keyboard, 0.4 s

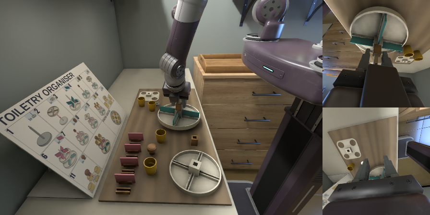R 82 240 835, 0 100 0, 100 0 -4, 42. L 68 340 586, 16 87 47, -94 0 33, 36. Base. Camera 449, -1 52 85, 100 2 0

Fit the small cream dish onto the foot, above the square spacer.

L> d8 r7 s90 k6 e3 j2 z14
